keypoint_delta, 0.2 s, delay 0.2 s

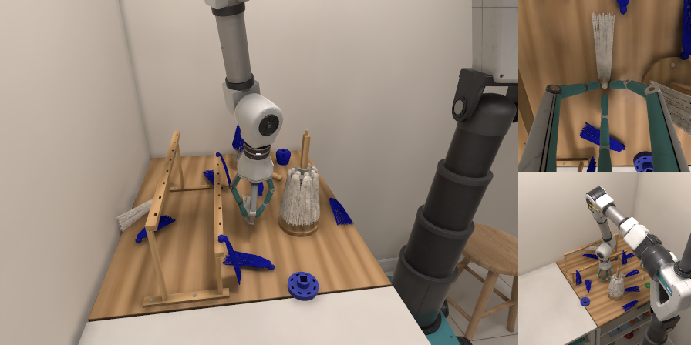R -18 484 622, -7 99 15, 88 13 -46, 22, tips 0 -17 200, 15 9 200, -15 9 199. Base. Camera 518, 0 49 87, 100 -1 0

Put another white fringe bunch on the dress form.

R502520503502499497486498505t500505498i495497498m505497498 B500500500
